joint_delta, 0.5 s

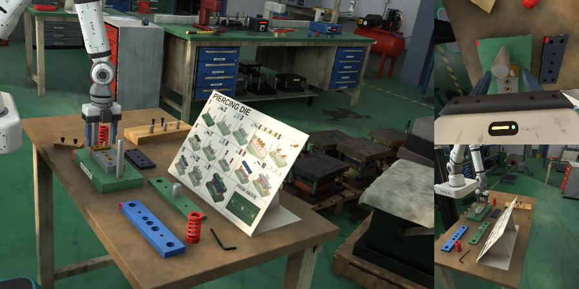R joints 15 29 137 2 14 67, 399 -88 84, -1 1 -100, 99 11 -1, 67. Torso joints 608. Base. Camera 40 -1427 652, 47 80 -37, 88 -46 11

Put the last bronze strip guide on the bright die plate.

R445510384471600458506 B500500500
